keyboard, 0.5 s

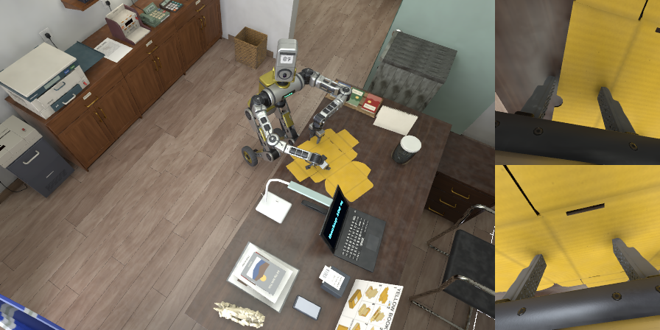R 515 1762 1058, 46 82 34, -59 0 81, 93. L 476 1765 1260, 3 100 -5, 58 -6 -81, 60. Base. Camera 2540, 0 86 51, 100 0 0

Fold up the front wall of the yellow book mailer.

L> a3 w4 x1
